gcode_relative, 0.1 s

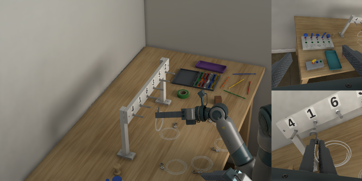R 356 -681 983, 83 -51 -21, -53 -64 -56, 11. L 474 25 1236, 39 -73 -57, -70 -63 33, 128. Camera 812 816 2155, -19 -81 -55, -96 26 -5

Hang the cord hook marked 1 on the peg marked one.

T1 G91 G1 X7.1 Y-5.4 Z-0.9 A0.0 B0.0 C0.0 S0.2
